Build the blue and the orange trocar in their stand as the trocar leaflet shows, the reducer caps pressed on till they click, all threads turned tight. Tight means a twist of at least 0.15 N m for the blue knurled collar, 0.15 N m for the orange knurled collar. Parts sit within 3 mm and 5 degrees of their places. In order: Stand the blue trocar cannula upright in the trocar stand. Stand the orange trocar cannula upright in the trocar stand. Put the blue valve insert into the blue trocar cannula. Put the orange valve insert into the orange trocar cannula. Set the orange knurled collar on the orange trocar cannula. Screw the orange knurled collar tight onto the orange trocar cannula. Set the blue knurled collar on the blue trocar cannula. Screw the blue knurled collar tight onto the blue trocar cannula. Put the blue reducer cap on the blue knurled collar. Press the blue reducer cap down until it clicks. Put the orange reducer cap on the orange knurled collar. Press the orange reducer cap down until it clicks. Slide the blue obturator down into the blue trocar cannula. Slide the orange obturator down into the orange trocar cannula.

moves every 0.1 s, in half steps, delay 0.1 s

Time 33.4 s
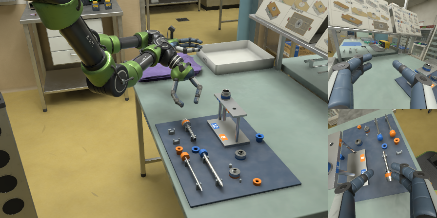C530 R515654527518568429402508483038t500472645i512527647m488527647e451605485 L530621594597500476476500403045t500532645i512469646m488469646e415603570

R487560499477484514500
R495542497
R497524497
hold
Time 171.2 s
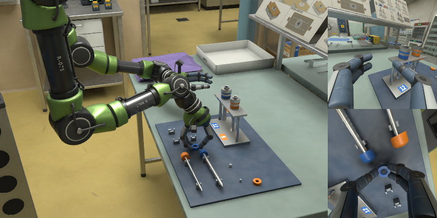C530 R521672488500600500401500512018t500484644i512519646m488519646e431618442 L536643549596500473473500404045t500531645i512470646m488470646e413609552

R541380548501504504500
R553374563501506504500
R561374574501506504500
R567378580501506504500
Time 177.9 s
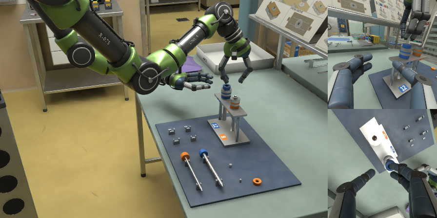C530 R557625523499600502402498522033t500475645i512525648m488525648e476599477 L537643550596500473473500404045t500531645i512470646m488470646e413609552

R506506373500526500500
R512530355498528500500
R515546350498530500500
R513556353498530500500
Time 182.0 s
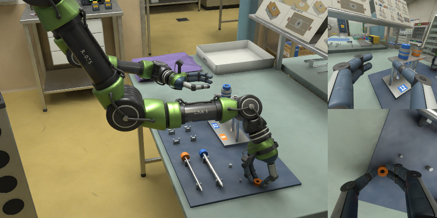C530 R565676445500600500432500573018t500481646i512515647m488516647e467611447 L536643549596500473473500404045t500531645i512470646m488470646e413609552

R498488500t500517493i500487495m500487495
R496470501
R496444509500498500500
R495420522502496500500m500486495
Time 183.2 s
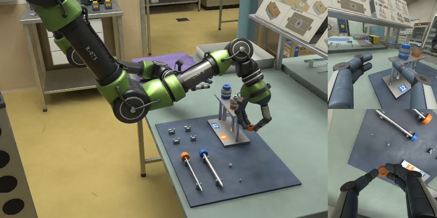C530 R561637474499600502423498564014t500484644i512514646m488516646e470608456 L536643549596500473473500404045t500531645i512470646m488470646e413609552

R482414628502484501500
R481422630502484501500
R481440624502486501500
R483468607502488501500
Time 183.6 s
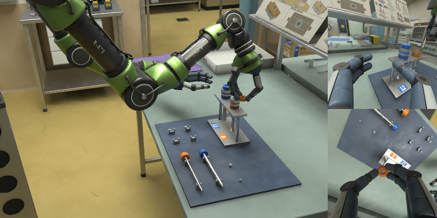C530 R558625493498600502418497557014t500484644i512514646m488516646e474605464 L536643549596500473473500404045t500531645i512470646m488470646e413609552

R486496578502492501500
R490516544
R494524516
R497524503
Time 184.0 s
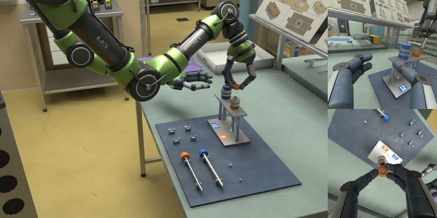C530 R556624506497600503415496553014t500484644i512514646m488516646e476602470 L536643550596500473473500404045t500531645i512470646m488470646e413609552

R500520498502500500500
R500518498
R498514499
hold
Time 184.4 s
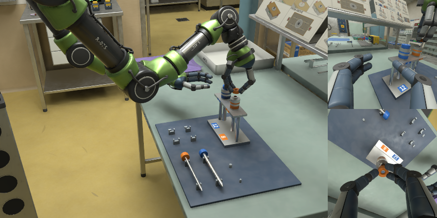C530 R556628506497600504415495553014t500484644i512514646m488516646e474603470 L536643549596500473473500404045t500531645i512470646m488470646e413609552

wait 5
R500500498
hold
hold
R498498499
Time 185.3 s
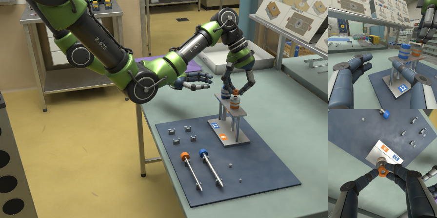C530 R556629506497600504415496553014t500484644i512514646m488516646e474603469 L536643550596500473473500404045t500531645i512470646m488470646e413609552

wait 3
R496500499499500502500
R495500497497500503500
R495502497
R497504497497500503500
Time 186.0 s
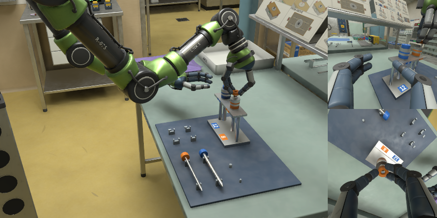C530 R556629505496600503416495553014t500484644i512514646m488516646e474603470 L536643550596500473473500404045t500531645i512470646m488470646e413609552

R498506499
R498508499
R498508500
R498510499
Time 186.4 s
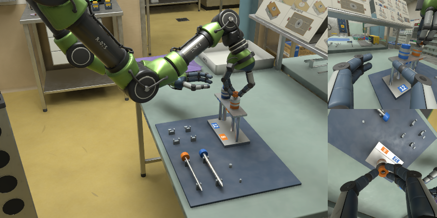C530 R556631505495600502416495553014t500484644i512514646m488516646e475603470 L536643550596500473473500404045t500531645i512470646m488470646e413609552

R498510499
R498508499
hold
hold
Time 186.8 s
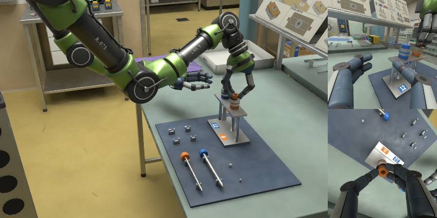C530 R556632505495600502416495553014t500484644i512514646m488516646e474603470 L536643550596500473473500404045t500531645i512470646m488470646e413609552

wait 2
R498500499t500507497i500494498m500492497
Rt500499500i500499500m500499500
Rt500499500i500501500m500502500
R498496500t500498500i500503500m500503500
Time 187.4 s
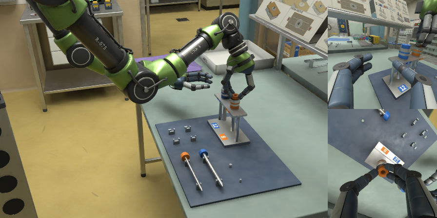C530 R556633505495600502416495553016t500482644i512514646m488516646e474603469 L536643550596500473473500404045t500531645i512470646m488470646e413609552

R498492500t500497500i500504500m500504500
R498488500
R498482499i500503500m500503500
R498478499500500498500i500504500
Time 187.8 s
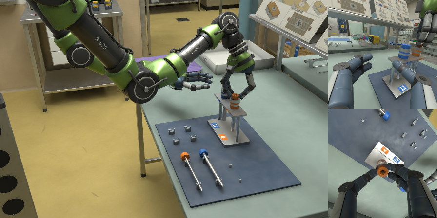C530 R556632505495600502416495553022t500479645i512518647m488520647e474603470 L536643550596500473473500404045t500531645i512470646m488470646e413609552

R503480495499500494500t500499501
R511486493498500490500
R516494490498498490500
R520498489t500499500
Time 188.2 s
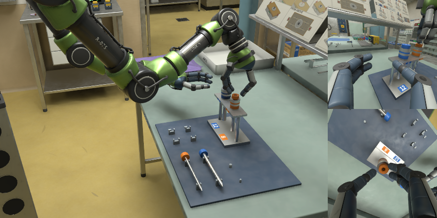C530 R557629505497600501415497553026t500478645i512521647m488521647e474603470 L536643550596500473473500404045t500531645i512470646m488470646e413609552

R514504490499500496500
R507508494
R500514498
R498518499
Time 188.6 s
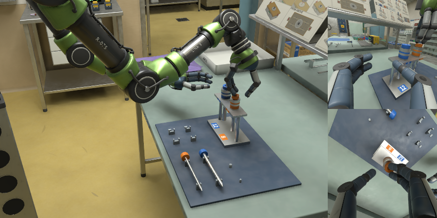C530 R560630503500600500415500553027t500477645i512521647m488522647e475603469 L536643550596500473473500404045t500531645i512470646m488470646e413609552

R498522499
R498528499
Ri500502501m500502501
hold
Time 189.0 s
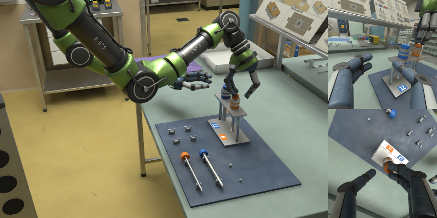C530 R559631504501600501415500553026t500477645i512520645m488520645e475603469 L536642550596500473473500404045t500531645i512470646m488470646e413609552

Ri500503502m500503502
Ri500504503m500504503
hold
Ri500504504
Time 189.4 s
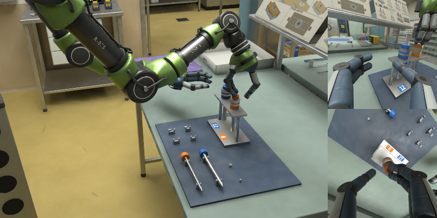C530 R559631504500600501415500553026t500477645i512520645m488520645e475602469 L536642550596500473473500404045t500531645i512470646m488470646e413608552

R500506498i500504504m500504503
R498474499500500498500i500505504
R491448496494494499500t500497500i500509503m500509503
R479434491484486500500m500507501
R455450476466476504500i500502499m500502499
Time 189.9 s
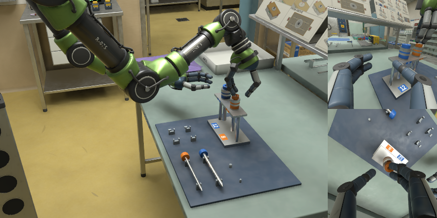C530 R560628503500600501415500553031t500476645i512525649m488524648e475602470 L537643550596500473473500404045t500531645i512470646m488470646e413609552

R430490459450466508500i500498498m500498498
R415530447439458511500
R410560442431454511500
R411578441429452511500
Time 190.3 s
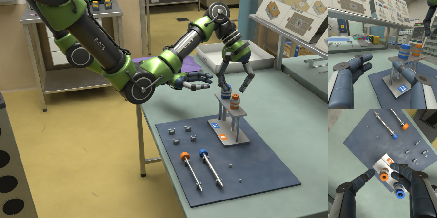C530 R550624497499597476407508536034t500474645i512525647m488525647e470605470 L536642550596500473473500404045t500531645i512470646m488470646e413609552

R416588444429452511500
R419598446429452511500
R422608449429454511500
R429614454433456512500
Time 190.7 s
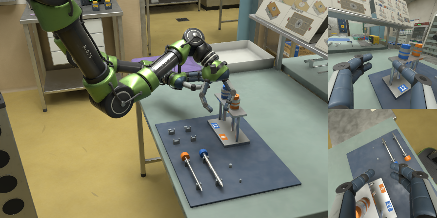C530 R537637487506579440401510504034t500474645i512525647m488525646e454613464 L536643550596500473473500404045t500531645i512470646m488470646e413609552

R442614465441460510500
R461600477457470509500
R478578487476482504500
R492550494
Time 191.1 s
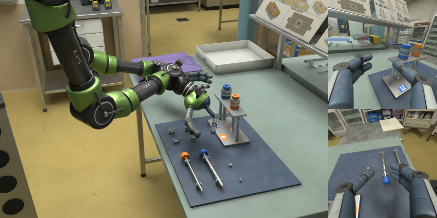C530 R526657479520552417403501477034t500474645i512525647m488525646e442617456 L536643550596500473473500404045t500531645i512470646m488470646e413609552

R498526499498498500500
hold
hold
R498498499
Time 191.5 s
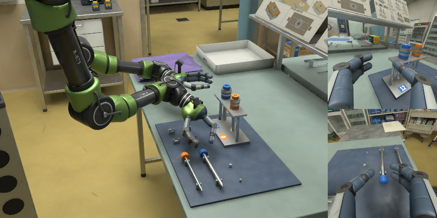C530 R526662479521550416403500475034t500474645i512525647m488525646e442616456 L536643550596500473473500404045t500531645i512470646m488470646e413609552

hold
hold
R500514498
R500530498500502500500
R500542498
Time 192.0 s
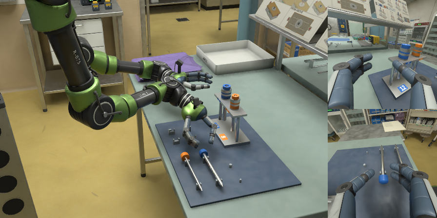C530 R526663479521550416403500475034t500474645i512525647m488525646e442616456 L536643550596500473473500404045t500531645i512470646m488470646e413609552

R500546500
R500542500
R500534498t500504500i500495500m500496500
R498522499t500505500m500495500
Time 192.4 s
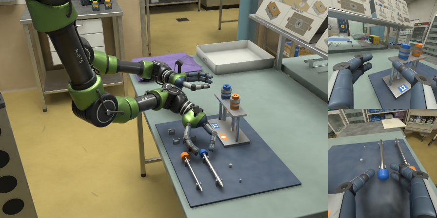C530 R526671479520550416403499476034t500474645i512525647m488525646e444616458 L536643550596500473473500404045t500531645i512470646m488470646e413609552

R498514499i500495500
Rt500505500i500495500m500495500
Rt500505500i500495500m500495500
Rt500499500i500495500m500495500
